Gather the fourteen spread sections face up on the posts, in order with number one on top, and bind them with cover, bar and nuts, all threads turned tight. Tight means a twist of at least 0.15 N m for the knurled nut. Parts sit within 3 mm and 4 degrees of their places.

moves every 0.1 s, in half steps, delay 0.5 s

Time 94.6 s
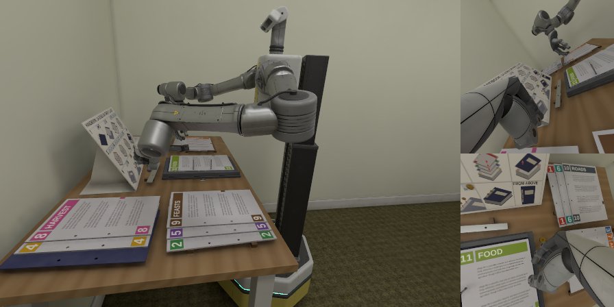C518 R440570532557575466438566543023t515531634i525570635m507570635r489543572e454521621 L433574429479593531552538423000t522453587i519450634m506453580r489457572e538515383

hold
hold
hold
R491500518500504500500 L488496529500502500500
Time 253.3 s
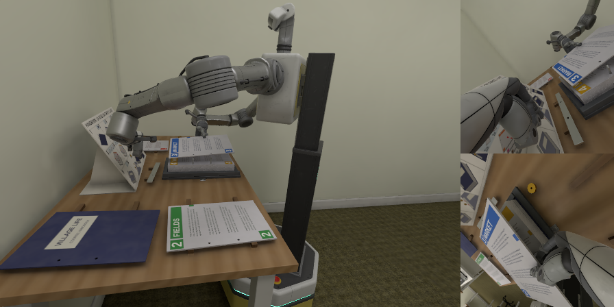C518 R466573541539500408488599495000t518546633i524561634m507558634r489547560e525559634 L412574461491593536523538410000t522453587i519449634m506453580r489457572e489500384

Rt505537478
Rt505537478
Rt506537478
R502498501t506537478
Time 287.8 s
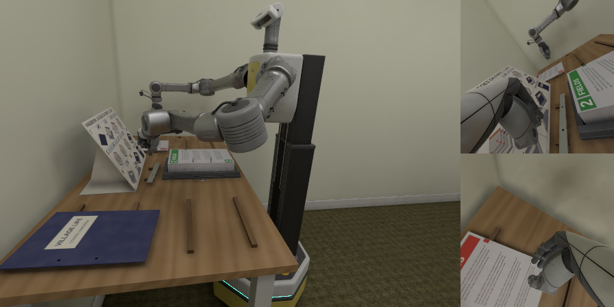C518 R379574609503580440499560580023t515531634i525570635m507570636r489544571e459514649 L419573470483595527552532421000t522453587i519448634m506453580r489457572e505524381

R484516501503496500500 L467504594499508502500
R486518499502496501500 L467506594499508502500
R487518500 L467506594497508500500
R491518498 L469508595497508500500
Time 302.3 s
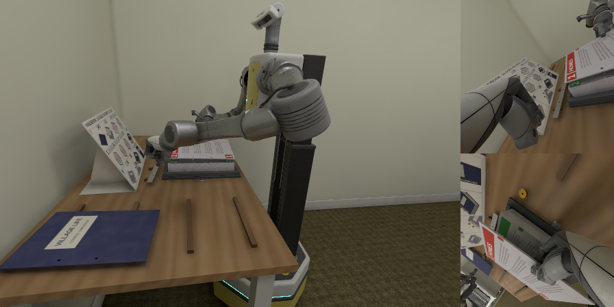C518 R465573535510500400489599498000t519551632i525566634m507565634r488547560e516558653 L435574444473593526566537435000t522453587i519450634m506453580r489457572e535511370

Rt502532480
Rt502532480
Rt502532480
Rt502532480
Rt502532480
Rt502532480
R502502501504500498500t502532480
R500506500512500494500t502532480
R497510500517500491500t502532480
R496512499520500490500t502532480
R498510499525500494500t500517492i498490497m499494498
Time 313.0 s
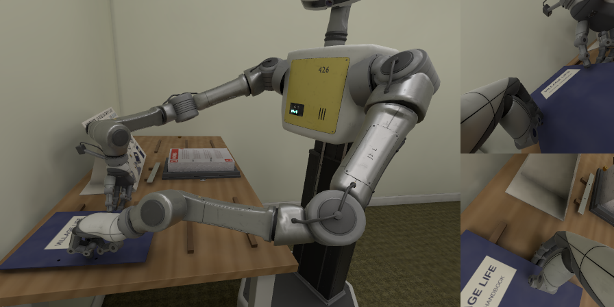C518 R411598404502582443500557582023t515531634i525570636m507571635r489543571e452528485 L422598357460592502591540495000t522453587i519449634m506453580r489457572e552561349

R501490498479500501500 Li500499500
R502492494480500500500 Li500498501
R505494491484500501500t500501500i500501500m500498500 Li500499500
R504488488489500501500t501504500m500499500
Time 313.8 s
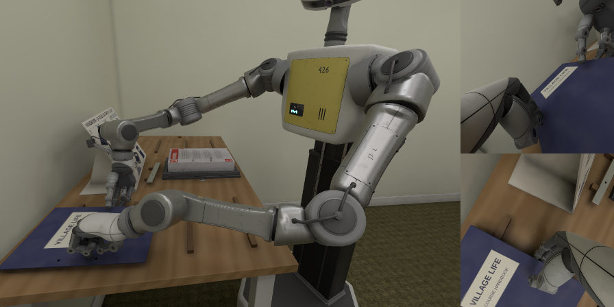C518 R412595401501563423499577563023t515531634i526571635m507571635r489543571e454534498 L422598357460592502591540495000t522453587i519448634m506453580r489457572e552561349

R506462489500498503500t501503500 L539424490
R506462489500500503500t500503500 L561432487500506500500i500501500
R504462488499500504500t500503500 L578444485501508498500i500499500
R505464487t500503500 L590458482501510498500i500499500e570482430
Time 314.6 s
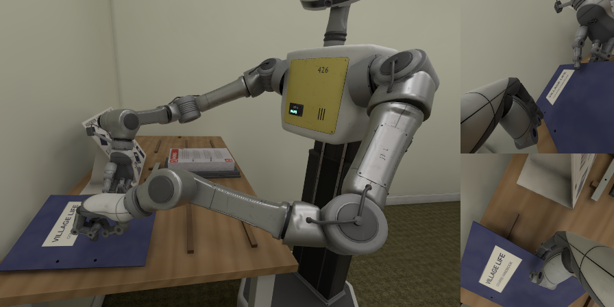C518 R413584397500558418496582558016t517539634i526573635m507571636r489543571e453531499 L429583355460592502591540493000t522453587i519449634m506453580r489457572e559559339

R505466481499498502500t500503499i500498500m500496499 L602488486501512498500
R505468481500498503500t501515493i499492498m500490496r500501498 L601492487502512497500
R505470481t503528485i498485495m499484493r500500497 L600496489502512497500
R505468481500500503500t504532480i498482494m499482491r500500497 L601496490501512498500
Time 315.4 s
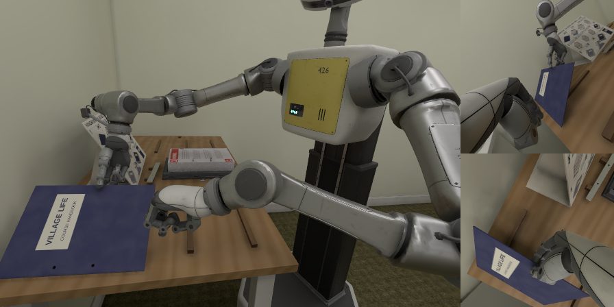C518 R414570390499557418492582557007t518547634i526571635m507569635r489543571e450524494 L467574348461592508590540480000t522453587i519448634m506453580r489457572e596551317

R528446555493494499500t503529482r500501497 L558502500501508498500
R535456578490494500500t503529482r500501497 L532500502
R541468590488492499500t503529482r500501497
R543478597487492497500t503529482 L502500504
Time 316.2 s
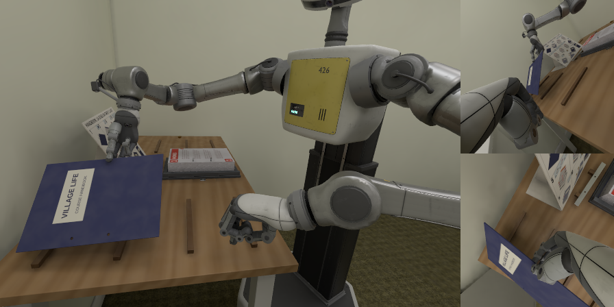C518 R420552394501554416488584554000t519552631i525567634m506564634r489544563e449519505 L504574345464592513586538467000t522453587i519448634m506453580r489457572e629531309

R537500602487494497500t502529482
R536504604487494497500t502529482e575490609
R536506604487494497500t502529482
R534506603487496497500t502529482
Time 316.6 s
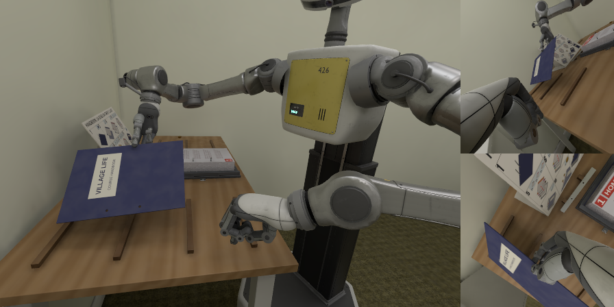C518 R430548417506546411486588545000t519552631i525567634m506564634r489547560e455519530 L504574345464592514586538467000t522453587i519448634m506453580r489457572e629531309

R531506603487496497500t502529482
R531508603487496497500t502529482
R528510603487498497500t502529482e600496567
R528512603487498497500t502529482
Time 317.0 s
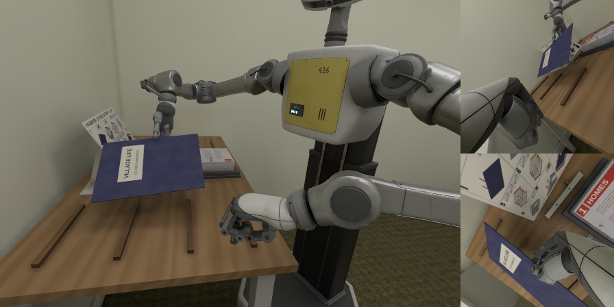C518 R438548439510538408486592536000t519552631i525567634m506564634r489547561e469516554 L504574346464592514586538467000t522453587i519448634m506453580r489457572e629531309

R528514603486498499500t502529482
R524516602487500497500t502529482
R523516604487500497500t502529483i497483494m500485493
R524516602487500497500t502529483
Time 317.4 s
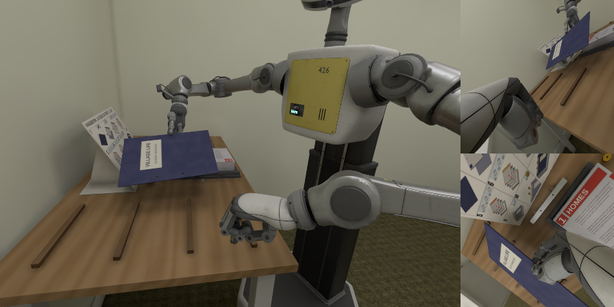C518 R445549462513529405486595527000t519552631i525567634m506564634r489547561e489509575 L504574346464592514586538467000t522453587i519448634m506453580r489457572e629531309

R523516601487500497500t502529482
R520518602487500497500t501529482
R520520602487502497500t501529482
R520522602488502499500t501529482
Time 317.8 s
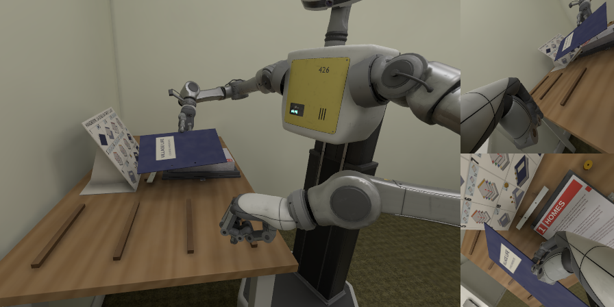C518 R451552484514521403487597519000t519552631i525567634m506564634r489547561e512513586 L504574346464592514586538467000t522453587i519448634m506453580r489457572e629531309

R518524603488502499500t501529482
R517524602488504499500t501529482
R515528601490504497500t501529482
R515532598491504498500t501529482
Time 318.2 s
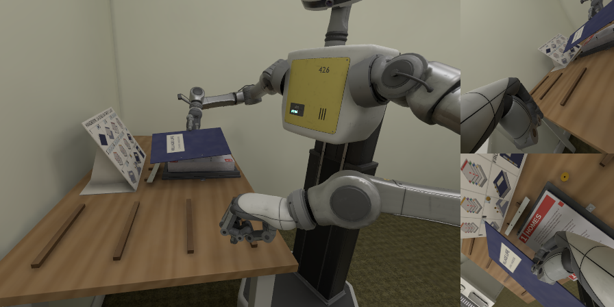C518 R455555507514512402489599511000t519552631i524567634m507565634r489547561e531519589 L504574346465592514586538467000t522453587i519448634m506453580r489457572e628531309

R514536592491504498500t501529482
R511540570493502499500t501529482
R508540545496502499500t501529482
R505524519t501529482
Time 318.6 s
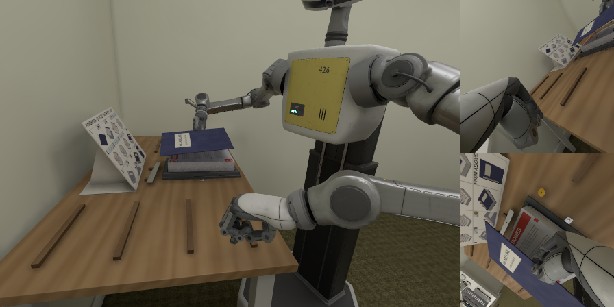C518 R459559530511505401489599503000t519552631i524567634m507564634r489547561e543523589 L504574346465593514586538467000t522453587i519448634m506453580r489457572e628531309

R503508502498500499500t501529482
Rt501529482
R504498498t501528482
Rt500528482 L503498500
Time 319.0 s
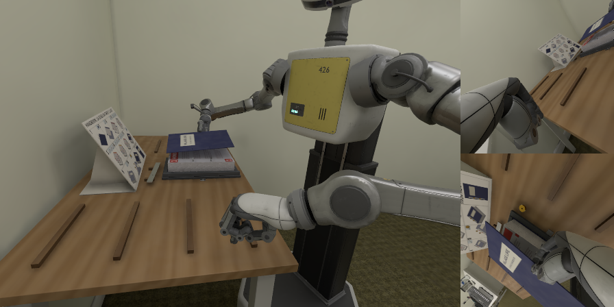C518 R461567549508499400490599498000t519552631i524567634m507564634r489547561e545526588 L504574346465593513586538467000t522453587i519448634m506453580r489457572e628531309

Rt500528483
Rt500528483
R503498500497500500500t500529483i499484493
Rt500529483
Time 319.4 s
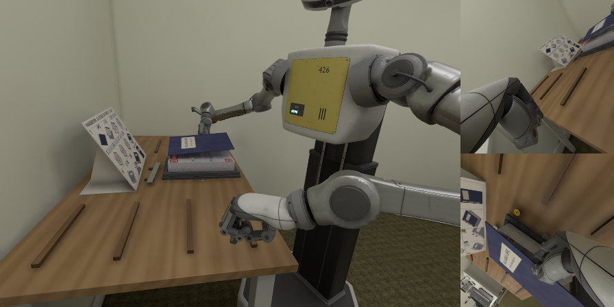C518 R461570552508498400491600498000t519552631i524567634m507565634r489547561e544527588 L504574346465593513587538467000t522453587i519448634m506453580r489457572e628531309

Rt500529483
Rt500529483
Rt500529482i498485494
Rt500529482
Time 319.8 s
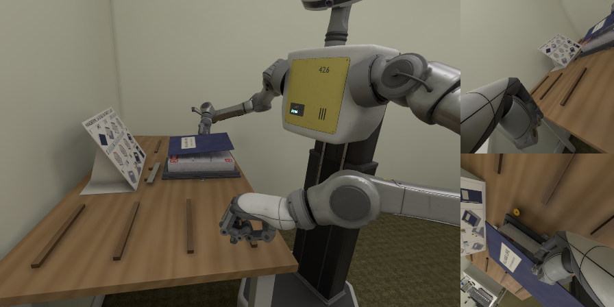C518 R462570552508498400491600498000t519552631i524567634m507564634r489547561e544527588 L504574346465593513587538467000t522453587i519448634m506453580r489457572e628531309

Rt500529482 L504500498
Rt500529482
R503496500t500529483
Rt500529483
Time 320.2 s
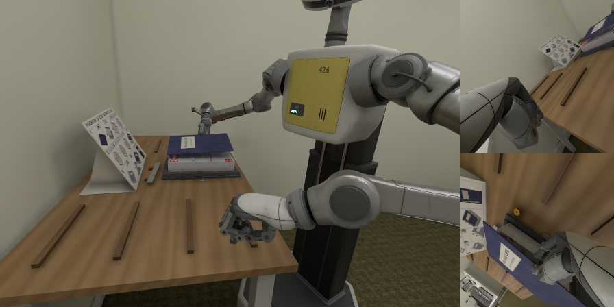C518 R462570552508498400491600497000t519552631i525566634m507564634r489547561e544528587 L504574346465593513587538467000t522453587i519448634m506453580r489457572e628531309

Rt500529483
R502498497500500503500t500529483
R502498494504498505500t500529483
R503498492504498508500t500529483m498485492
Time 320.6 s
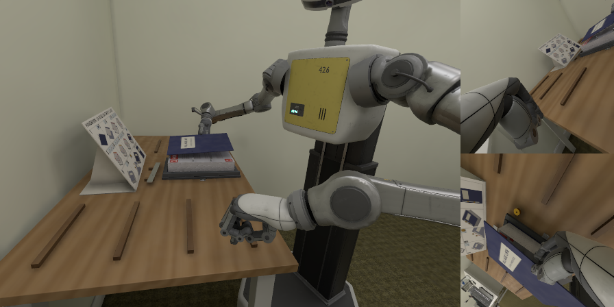C518 R462570552508498400491600497000t519552631i525566634m507564634r489547561e544528587 L504574345465593513587538467000t522453587i519448634m506453580r489457572e628531309

R503498490504498508500t500529483
R503498490504498508500t500529483
R503498492505498506500t500529483
R502498494502498504500t500529483m500486493
Rt500529483
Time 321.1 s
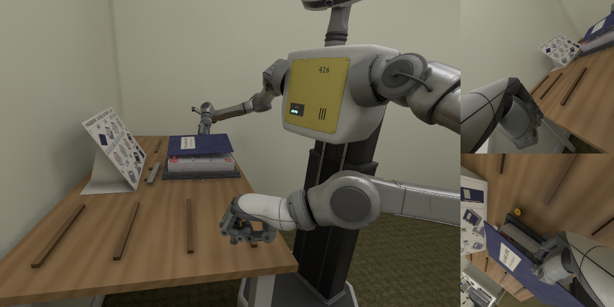C518 R462570551509500400488599499000t519552631i525566634m507564634r489547561e545527587 L504574345465593513587538467000t522453587i519448634m506453580r489457572e628531309

R503498500499500502500t499529483
Rt499529483
Rt499529483
Rt499529483
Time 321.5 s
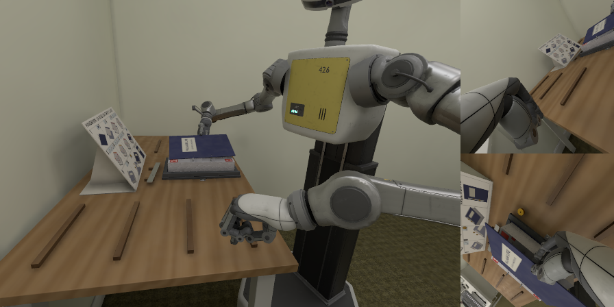C518 R462571549510504401483599502000t519552631i524566634m506564633r489547561e546527588 L504574345465593513587538467000t522453587i519448634m506453580r489457572e628531309

Rt499529483
Rt499529483
Rt499529483
Rt499529483
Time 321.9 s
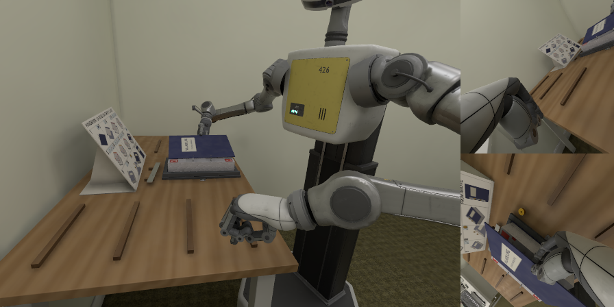C518 R462571549511504401482598502000t519552631i524566634m506564634r489547561e546527587 L504574346465593513587538467000t522453587i519448634m506453580r489457572e628531309

Rt499529483
R506492489497502500500t499529483
R511486473494504501500t499529483
R513484464494504501500t498529483
R511490466t498529483
R509498472t498529483
R508504476t498529483
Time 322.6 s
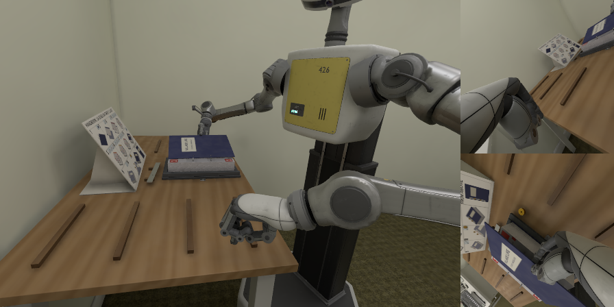C518 R462571549511504401482598502000t519552631i524566634m506564634r489547561e546527587 L504574345465593513587538467000t522453587i519448634m506453580r489457572e628531309

R505510484t498529483
R503516492t498529483
R503516500t498529483
Rt498529483
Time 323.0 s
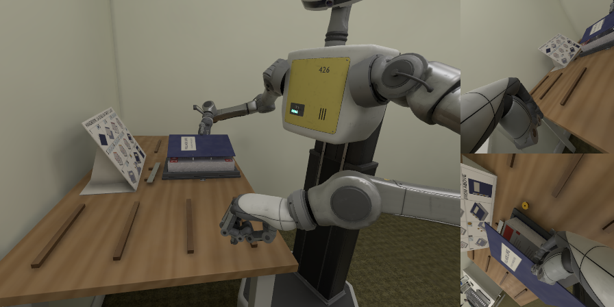C518 R463569543508502400482598501000t519552631i524566634m506564634r489547561e550528587 L505574345465593513587538467000t522453587i519448634m506453580r489457572e629531309

R503500500t498529483
Rt498529483
Rt498529483
Rt498529483
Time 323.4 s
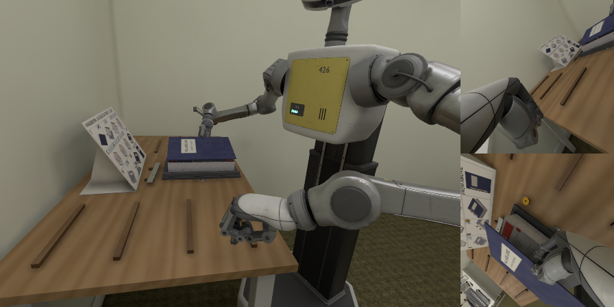C518 R464571539508502400482598500000t519552631i524566634m506564634r489547561e551530586 L504574345465593513587538467000t522453587i519448634m506453580r489457572e628531309

Rt497529483
Rt497529483
Rt497529483
Rt497529483
Rt497529483
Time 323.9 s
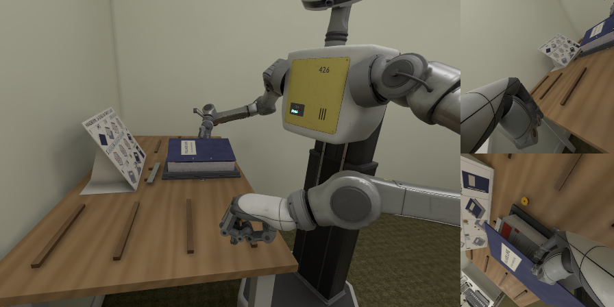C518 R464572539508502400482598500000t519552631i524566634m506564634r489547561e551531586 L504574345465593513587538467000t522453587i519448634m506453580r489457572e628531309

R502500501501502498500t497529483
R500504503509502492500t497529483
R500508503514502485500t497528483
R499512502515502484500t497529483i499484494m500485493
R498510503518502486500t498515493i499492498m500492497
R499504504523502490500t500499500i499500500m499500500
R500500503526500495500i499501500m499500500
R502498501527500498500t500499500i500501500m499500499
R502496501527500501500i500501500m500500499
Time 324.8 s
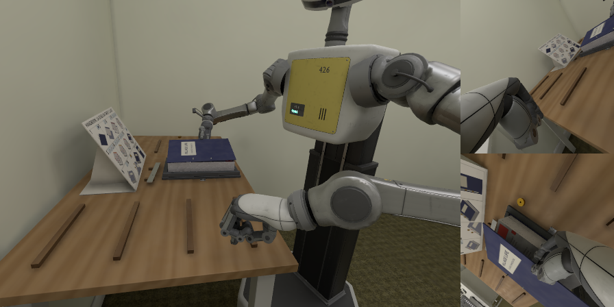C518 R464574539507507401488599506000t519552631i525566634m506564633r489547561e549528587 L505574345465593513587538467000t522453587i519448634m506453580r489457572e629531309

R502494501527500501500t500499500i500502500m500500499
R501494498527502501500t499495500i500505500m500504499
R502498494526500502500t498488502i501507501m500505500r500498505
R503502492526500502500t497485502m500506501r500499506e488480503
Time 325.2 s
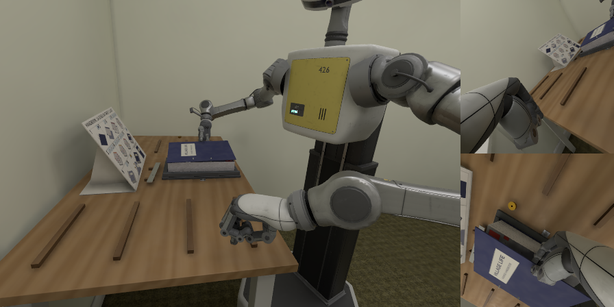C518 R463576540507523403496597522000t519550632i524567634m506566635r489547561e546520590 L504574345465593513587538467000t522453587i519448634m506453580r489457572e629531309

R503502492527500501500t498488502m501504501r500499506e490498500
R503502490527500501500t499493501r500499505e490502500
R503502490526500502500r500498504e483496499
R501502496522500502500t500498500r500499503e480490500
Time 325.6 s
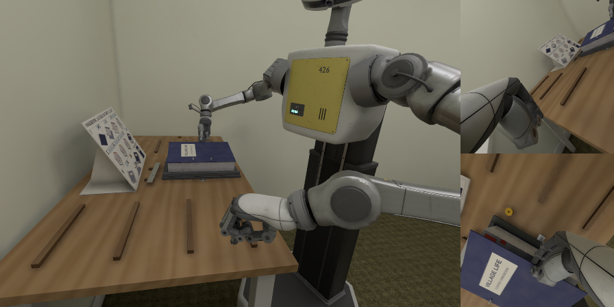C518 R463577540507542409496591542005t518548632i525570634m506569634r489547561e544511592 L504574345465593513587538467000t522453587i519448634m506453580r489457572e628531309

R500500503517500501500e487494500
R499500507514500501500m500499500e491504498
R499498512513500500500m500498500e493502499
R499484514513500500500i500499500e494494501
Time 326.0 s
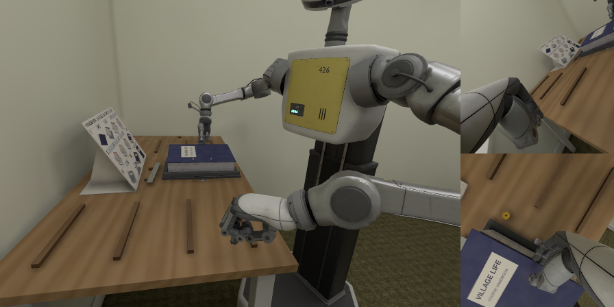C518 R463579539506559420495581559027t516533634i525576635m507576635r489545568e542508593 L504574345465593513587538467000t522453587i519448634m506453580r489457572e629531309

R496460515513498500500i500498500m499497500e496502499
R486450515510498500500i500497500e487504497
R470458512507500501500i500497500m500497500e476496499
R470472509i500497500e471490498
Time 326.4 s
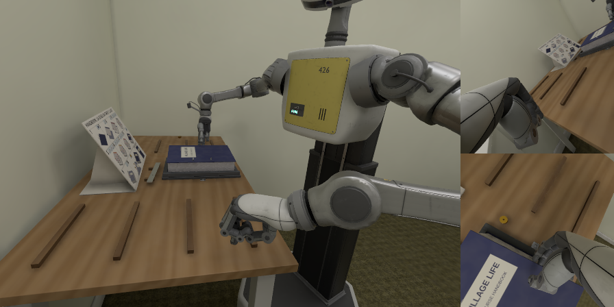C518 R463580539505570429494572570029t515531634i525576635m507576635r489544571e539508593 L504574345465593513587538467000t522453587i519448634m506453580r489457572e629531309

Rm500498500
hold
R503498500i500499500
hold
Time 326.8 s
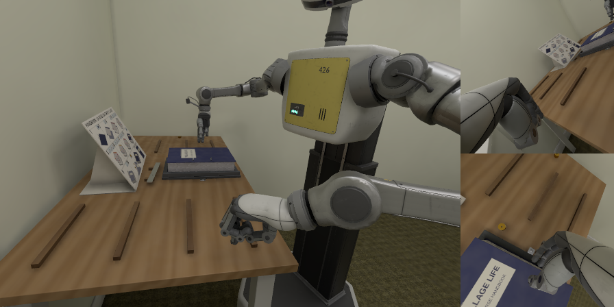C518 R461573543505576435494565576026t515531634i525574635m506573635r489544571e538508593 L505574345465593514587538467000t522453587i519448634m506453580r489457572e629531309

hold
hold
hold
hold
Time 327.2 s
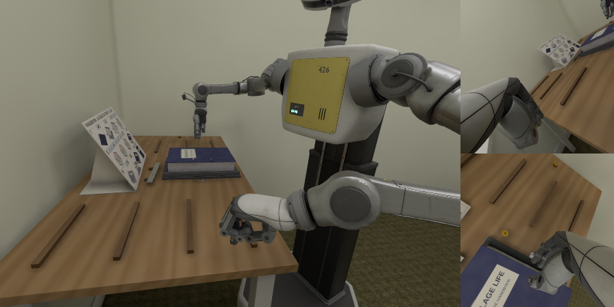C518 R457570544506577436494564577023t515531634i525571635m507571635r489544571e535507592 L504574345465593513587538467000t522453587i519448634m506453580r489457572e629531309

B499494497
B496484493
B494473488
B491462482
L498496509498500499500 B489453478
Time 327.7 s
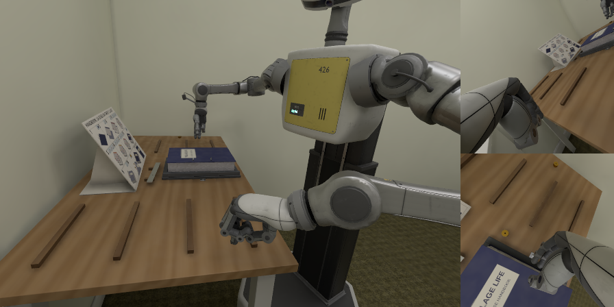C518 R457570544505577436494564577023t515531634i525570635m507570635r489544571e534507592 L504574345465593513587538467000t522453587i519448634m506453580r489457572e629531309

B487446475
B486441472
B485438471
B485437471
